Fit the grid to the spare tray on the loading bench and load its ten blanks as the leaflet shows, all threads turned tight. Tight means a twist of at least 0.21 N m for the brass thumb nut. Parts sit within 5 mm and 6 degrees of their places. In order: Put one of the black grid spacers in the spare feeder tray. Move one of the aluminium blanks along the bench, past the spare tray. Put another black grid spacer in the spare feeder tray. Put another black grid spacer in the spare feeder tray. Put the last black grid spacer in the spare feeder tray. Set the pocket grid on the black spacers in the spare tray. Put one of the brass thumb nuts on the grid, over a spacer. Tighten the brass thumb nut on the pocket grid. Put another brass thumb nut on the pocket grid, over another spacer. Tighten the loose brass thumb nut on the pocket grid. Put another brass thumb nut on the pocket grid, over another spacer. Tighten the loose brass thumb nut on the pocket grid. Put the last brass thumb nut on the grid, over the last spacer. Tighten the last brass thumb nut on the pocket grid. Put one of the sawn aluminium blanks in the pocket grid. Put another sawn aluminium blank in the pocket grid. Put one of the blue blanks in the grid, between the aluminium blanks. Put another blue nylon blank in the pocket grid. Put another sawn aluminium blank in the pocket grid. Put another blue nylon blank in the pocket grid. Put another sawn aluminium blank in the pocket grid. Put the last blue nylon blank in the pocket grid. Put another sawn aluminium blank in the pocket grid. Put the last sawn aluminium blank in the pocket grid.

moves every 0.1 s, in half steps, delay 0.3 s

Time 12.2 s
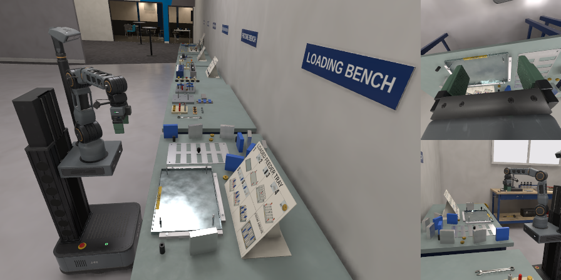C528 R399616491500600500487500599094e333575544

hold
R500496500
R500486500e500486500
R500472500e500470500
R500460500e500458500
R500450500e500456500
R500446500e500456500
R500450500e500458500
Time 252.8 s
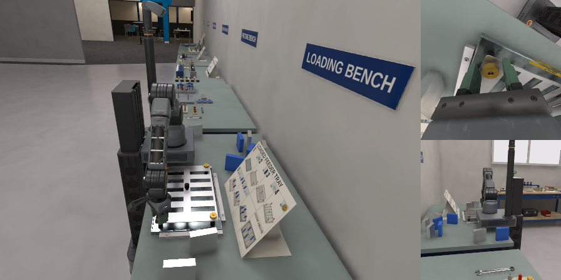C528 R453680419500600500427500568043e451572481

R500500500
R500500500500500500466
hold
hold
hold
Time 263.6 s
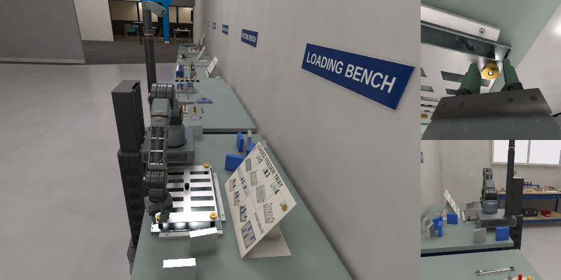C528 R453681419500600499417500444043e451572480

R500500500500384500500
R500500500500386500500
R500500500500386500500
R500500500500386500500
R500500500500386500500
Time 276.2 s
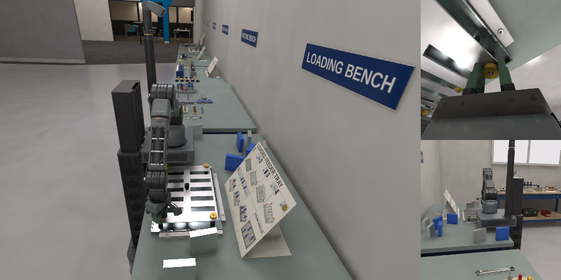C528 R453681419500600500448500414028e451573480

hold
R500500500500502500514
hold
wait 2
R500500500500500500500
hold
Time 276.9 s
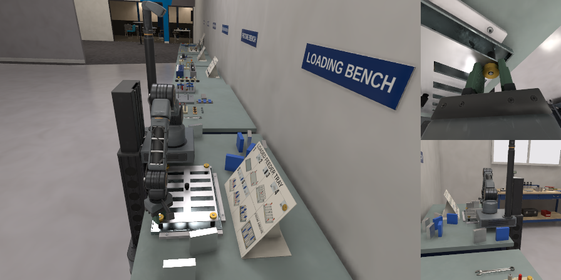C528 R453681419500600500431500428029e451573480

R501496502
R502474504
R508452510500496500507
R530444535500484500500
R554446567500472500500
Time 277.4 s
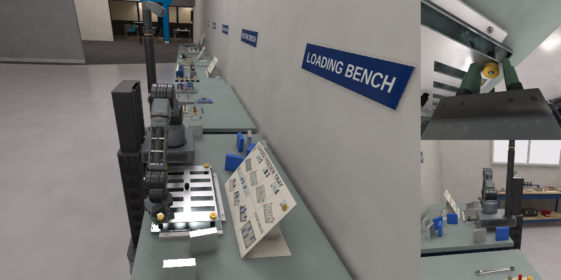C528 R453680419500600500431500428043e451572480

R570456586500464500500
R575466592500462500500
R577476596502460499500
R579480597502458499500
R579482597502458499500
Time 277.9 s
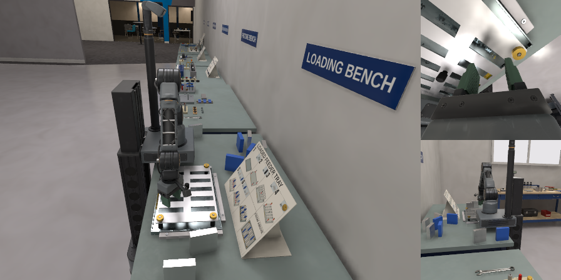C528 R465667434500600499447499415050e456560492

R579482597500460500500
R580482599500460500500
R580480599502458499500
R580482599502458499500
R581484596502458499500
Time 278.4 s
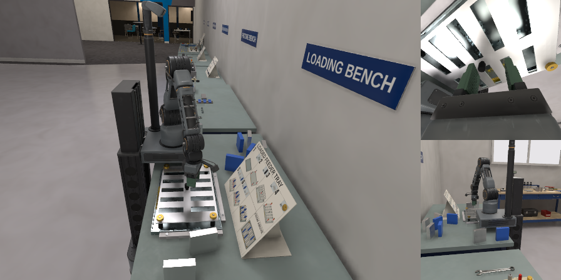C528 R486662459500600499482499402050e463549509

R581486596502458499500
R583486596502458499500
R585488595502460499500
R585490595502458499500
R587492594502458499500
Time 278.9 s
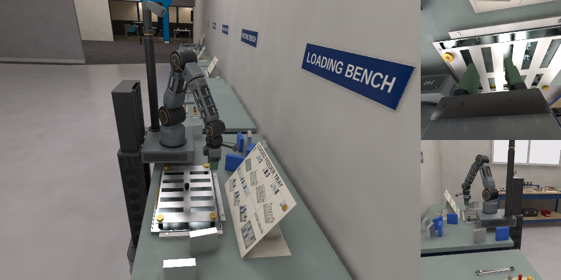C528 R507657485500600499520499402050e467545524

R588494593502458499500
R590496592502458499500
R591498590501458497500
R591500590502458499500
R591500590502460499500
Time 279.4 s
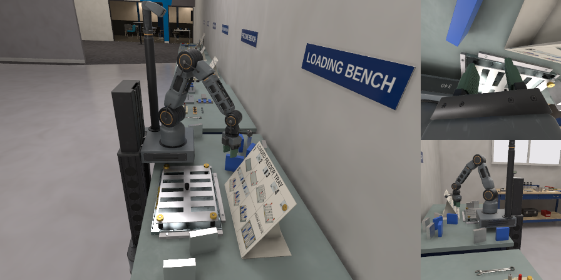C528 R530655509500600500555500416050e474545532

R591500590502460499500
R592500592502458499500
R591502590502458499500
R592502592501458497500
R594504591501460497500
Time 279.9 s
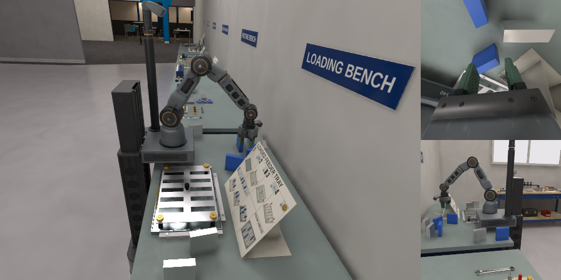C528 R554654533500600500582500442050e487550539

R591508590500460500500
R586520583500462500500
R576530574502466499500
R551538550502476499500
R525540524501488497500
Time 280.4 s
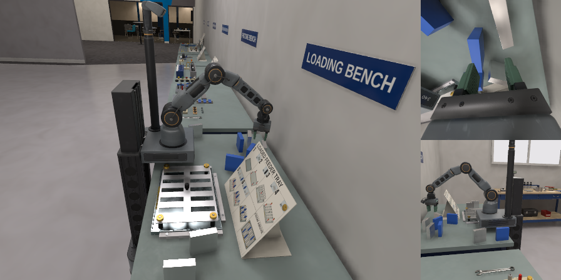C528 R578655556500600500597500476050e503562548

R509528507
R503512501
hold
R500500500
R500502500
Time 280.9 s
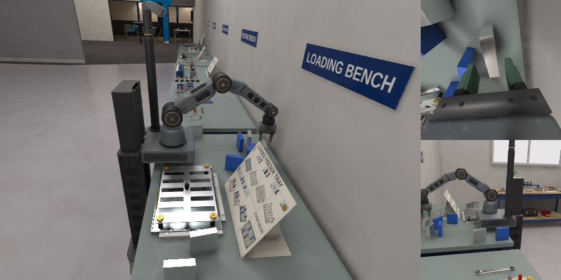C528 R587663565500600500600500490050e513574554

R500518500
R500536500
R500550500
R499554498500502500460
R499550498500502500460
R500538500500500500460
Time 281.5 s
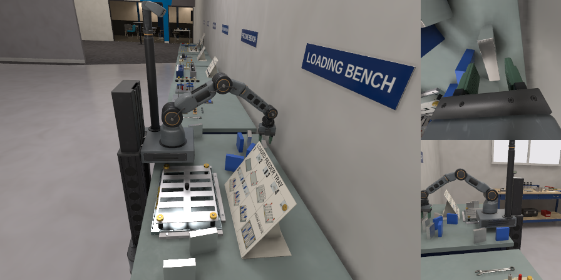C528 R587667565501600500600499490050e514576554

R500520500500500500500
R500508500
R500500500500500500460
R500500500500500500466
hold
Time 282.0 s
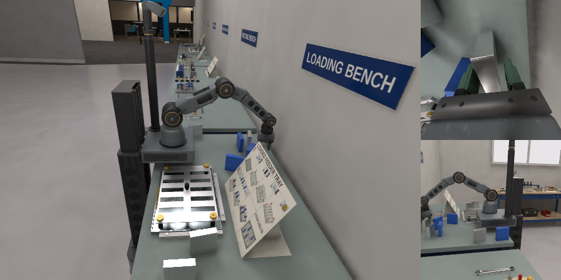C528 R587678565500600500599500489038e517582555

hold
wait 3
R500476500
R499448498
R498412496
R490390491500504500500
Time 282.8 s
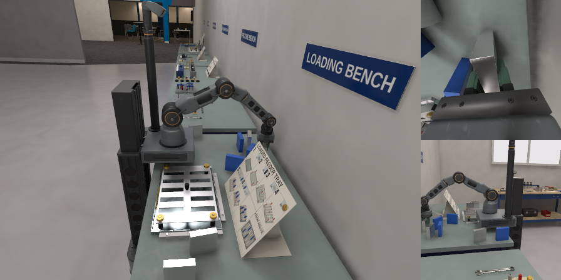C528 R587678565500600500599500489025e517582555

R474386478500510500500
R456394462500518500500
R437414446500524500500
R423436435500530500500
R413458426500532500500
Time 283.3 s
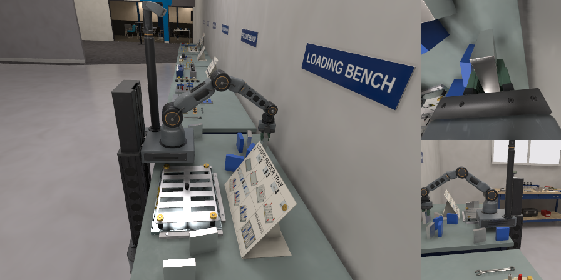C528 R585658563500600500599500486025e509570553

R409474423500534500500
R411484426501534502500
R419490434499530503500
R437492448498524501500
R457494464500516500500
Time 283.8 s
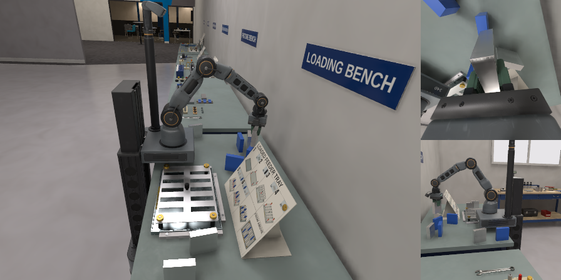C528 R564643546501600501592499461025e490552545

R479496481500508500500
hold
hold
hold
R499494498 B499500501
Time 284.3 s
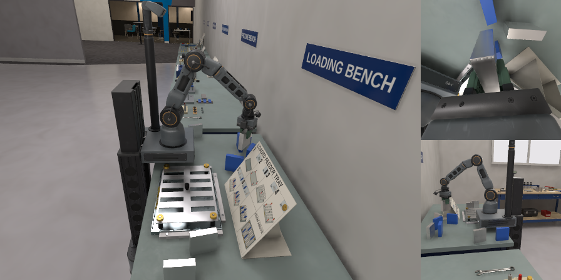C528 R550642534500600501583500444025e479546541

B491500503
B476500505
R494494500 B460500507
B451500509
B450500510
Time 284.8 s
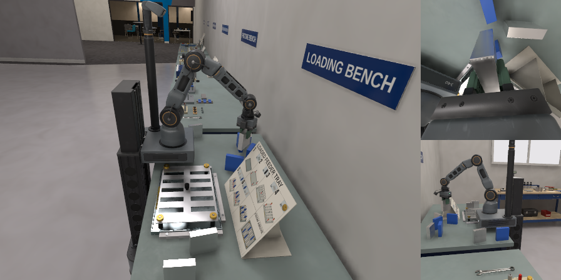C528 R549642534500600500583500445025e478546541

B457500509
B471500506
B487500503
hold
hold
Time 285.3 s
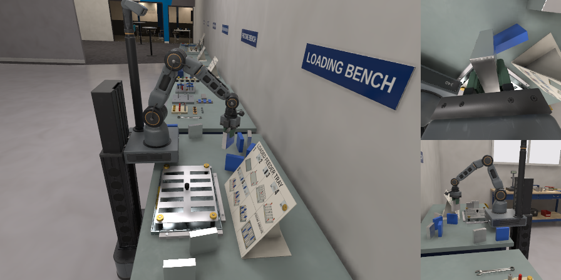C528 R525642535500600500585500447025e455546540

hold
R495496498500502500500
R488502488500510500500
R475508471500520500500
R455514454500534500500
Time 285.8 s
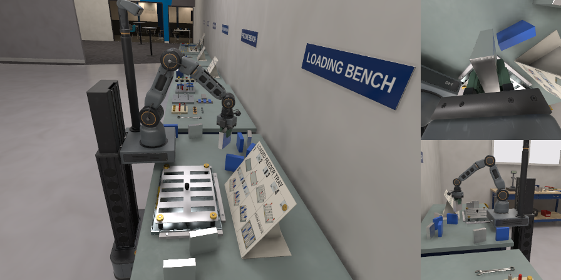C528 R522642535500600500585500447025e452546540

R442522439500546500500
R431528429500554500500
R427530422500558500500
R423532419501560502500
R425534423499558503500
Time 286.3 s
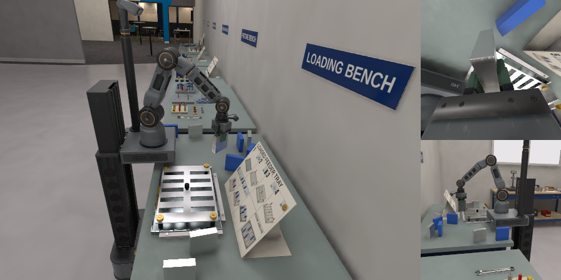C528 R514646526501600501570500429025e448545537

R431534429498554501500
R442532439500546500500
R462532461500528500500
R482532484498512501500
R496518495498504501500
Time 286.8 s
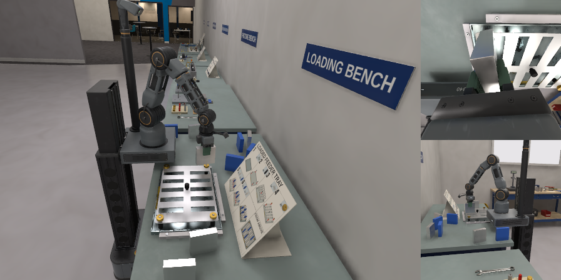C528 R493657504501600501520500402025e443544529

hold
hold
hold
R501510502503500501500
R501522502
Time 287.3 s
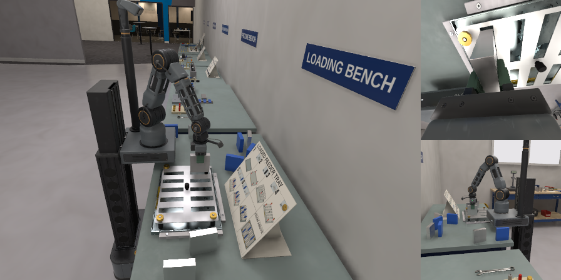C528 R490663500500600500510500401025e446545527

R500528500
R500528500
R498536501
R498542501
R500536500
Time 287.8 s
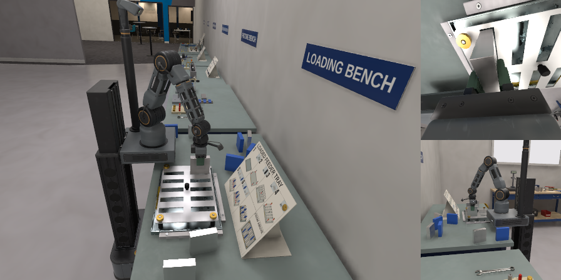C528 R490667501500600501511501401025e449547524

R500522500
R500508500
hold
hold
hold
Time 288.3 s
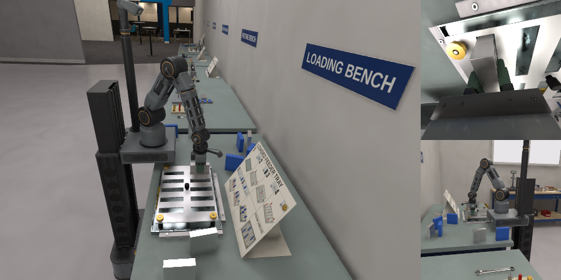C528 R490678501500600501511501401025e457552520

hold
R500502500500502500513
hold
hold
hold
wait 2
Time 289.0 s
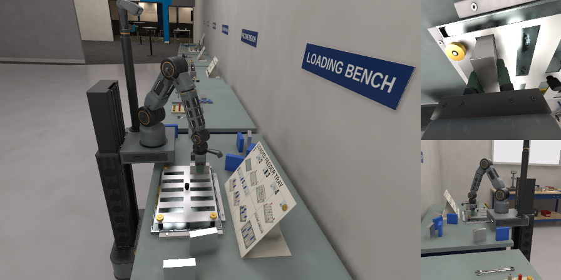C528 R490678500500600501510501400027e457552520

R500486500
R501462502
R499432503
R498404501
R515398505500486500512
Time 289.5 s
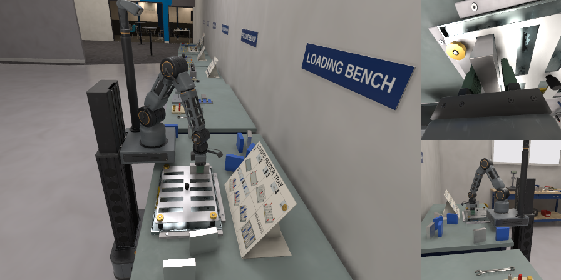C528 R490676500500600501510501400038e457552520

R544408512500464500500
R578442520501442502500
R604480526501422502500
R616508530500410500500
R621516532499406498500
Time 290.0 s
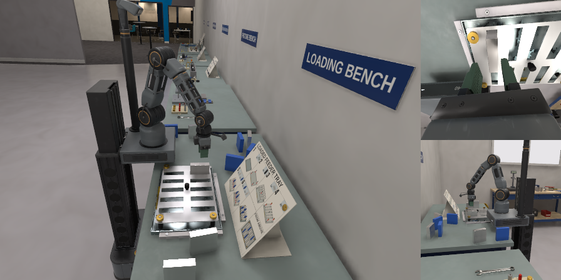C528 R495653502501600501526501404038e442544530

R620516533499406498500
R622516534502406499500
R622518534502406499500
R620518533501406497500
R620518533501406497500
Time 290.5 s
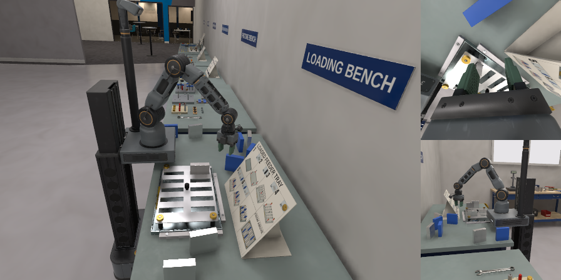C528 R526654510499600500589501454050e460551529

R620516533499406498500
R614518529499414498500
R600518526501424497500
R573522519501442497500
R543528510501466497500
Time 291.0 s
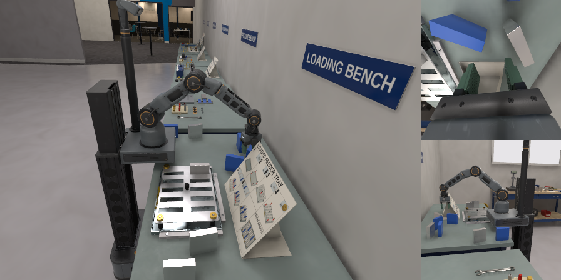C528 R558658518499600500593501536050e481568531

R521526504500484500500
R507514501500494500500
hold
hold
hold
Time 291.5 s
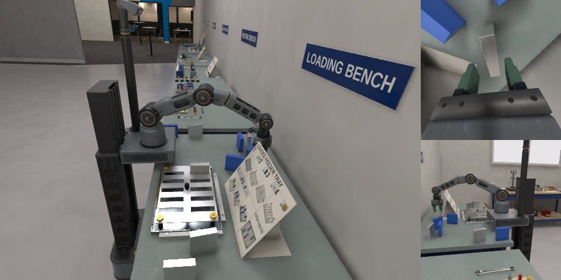C528 R571663522500600500574500567050e492585533

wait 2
R498502501
hold
R501500502
hold
R500500500
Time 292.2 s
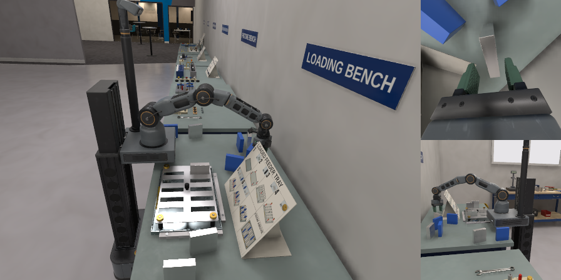C528 R571663522500600500574500567050e492585533

R500504500
R500518500
R500534500
R500548500500502500500
R500554500500502500460
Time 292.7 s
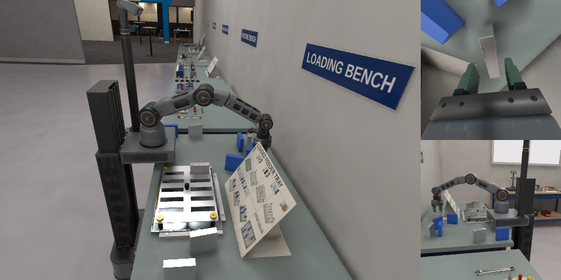C528 R571665522500600500574500567050e492586533

R500550500500502500460
R500538500500502500460
R500520500
R500508500499500498460
R500500500499500498464
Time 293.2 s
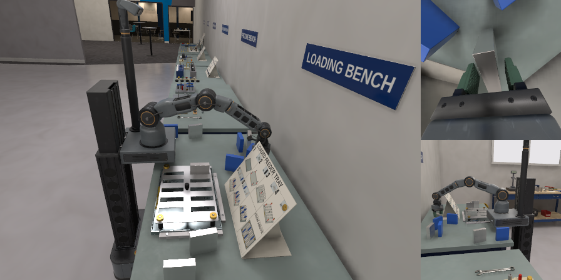C528 R571677522500600500575500566049e495592532

hold
R500498500
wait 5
R500496500
hold
hold
R500472500
R500444500
R500408500500498500500
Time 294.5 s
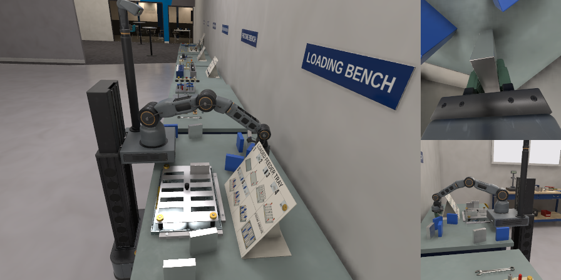C528 R571678522501600500575500566025e495593533

R493386499
R479378496500496500500
R457384490500492500500
R430404482500486500500
R408426477500482500500
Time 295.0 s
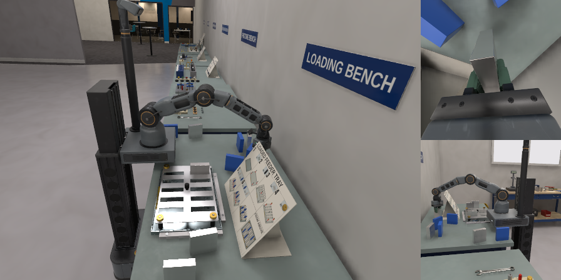C528 R571662522500600500574500567025e491584533

R390450474500478500500
R382470471500476500500
R379486470501476502500
R379494468501474502500
R381500463500474500500
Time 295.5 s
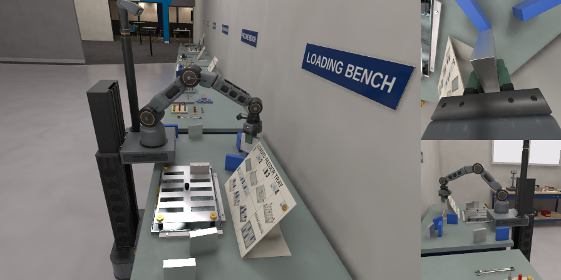C528 R551641518501600500565499576025e473560532

R384504455500472500500
R391512446499468503500
R399518434499466503500
R411526420500466500500
R426534410500464500500
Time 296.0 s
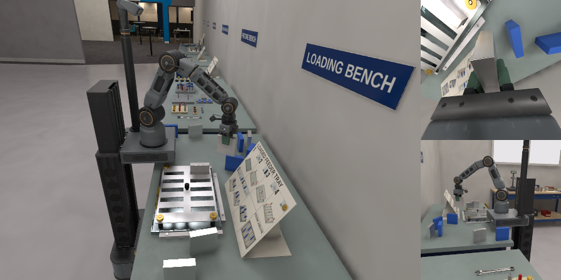C528 R520640509502600500545499589025e451547532

R446540401498462501500
R459546396498462501500
R467548399498464501500
R471550410500468500500
R482546440500478500500
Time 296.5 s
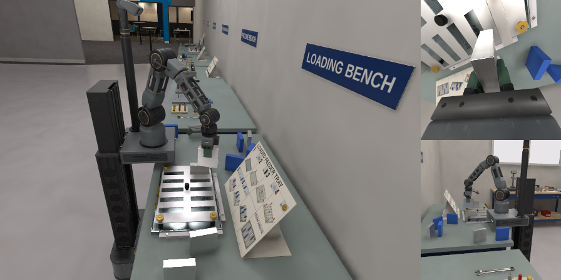C528 R499649488501600500514500599025e444545525

R491540469498490501500
R498522490498496501500
hold
hold
hold
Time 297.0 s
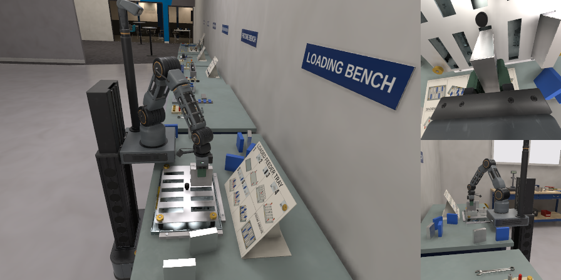C528 R492662469501600500491500600025e450552512

hold
hold
R499498498
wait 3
R499508503499500498500
R499520503
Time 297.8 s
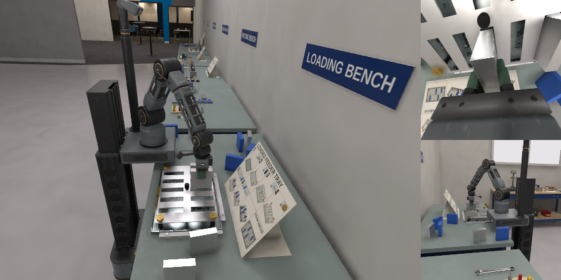C528 R492663468501600500490500599025e451553511

R500528500
R500528500
R500536500
R500540500
R500534500
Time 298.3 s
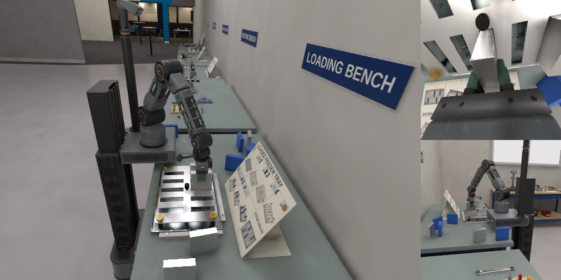C528 R492667468501600500490500599025e453554509

R500522500
R498508501
hold
hold
R500500500499500498513
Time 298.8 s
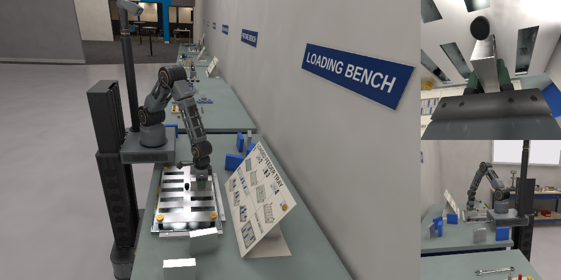C528 R492677468501600500490500599025e457559505

hold
hold
hold
hold
hold
R501486502
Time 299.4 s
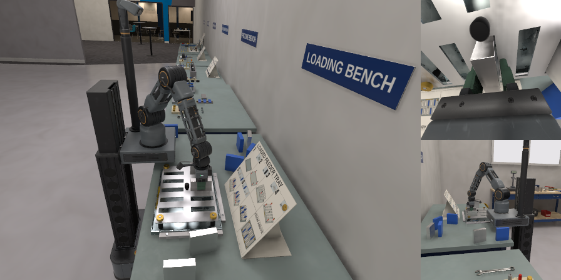C528 R492678468502600500490501599038e457559504

R501460502
R500428500
R498400501
R508394520500492500500
R525412555501480502500
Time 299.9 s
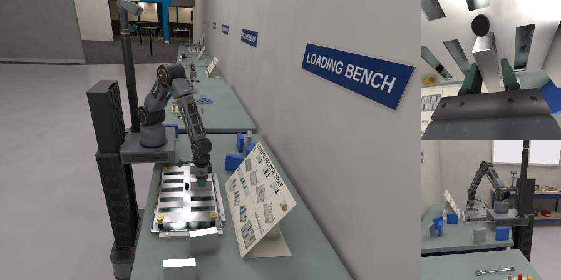C528 R492672468502600499490501600038e456557506

R542446586501468502500
R553482606501460502500
R556504613501458502500
R558512619500456500500
R558512619502456499500
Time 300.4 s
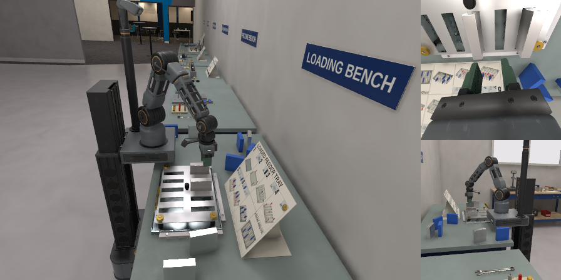C528 R499651481502600499474501596038e447547520

R557512617502456499500
R558512619503456501500
R558512619503456501500
R558512619502456499500
R558512619502456499500
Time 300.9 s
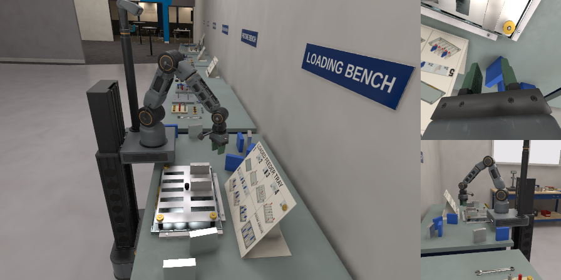C528 R514653511501600500439501579038e452547530

R559512621500456500500
R556512620500458500500
R557512621502456499500
R558512619502456499500
R558514619502456499500
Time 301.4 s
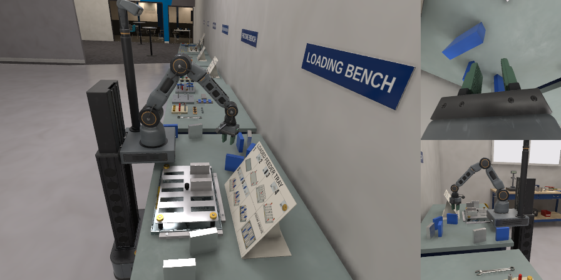C528 R530656542500600500413501549038e462552541

R557514617500456500500
R555514616500458500500
R552514610502460499500
R543520588502468499500
R528528558502478499500
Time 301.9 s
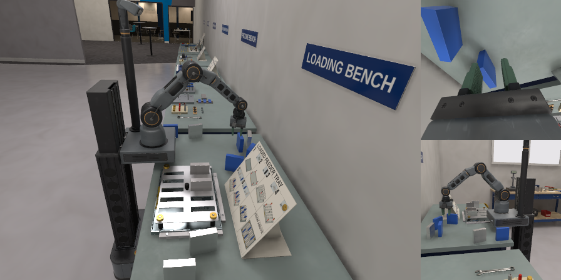C528 R545658573500600500401500511038e474562554

R513528527
R505516511500496500500
hold
hold
hold
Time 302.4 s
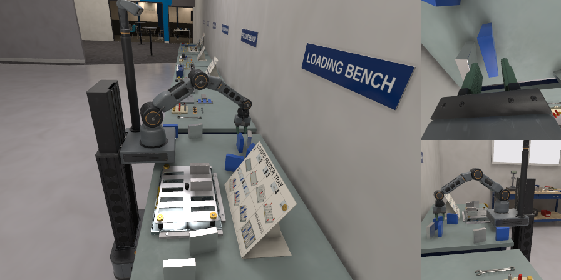C528 R553663589500600500400500491038e482574564

hold
R501518497502502499500
R501536497
R501550497500502500500
R502554499500502500462
R500550500
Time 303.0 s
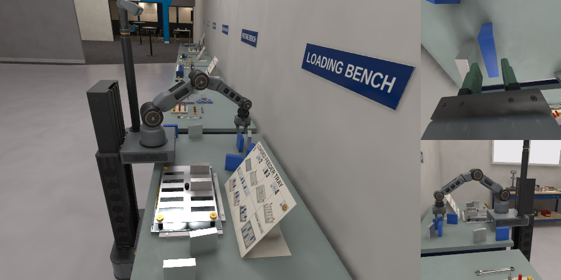C528 R553665589501600501400501491038e483575564

R500540500500500500500
R500522500
hold
hold
hold
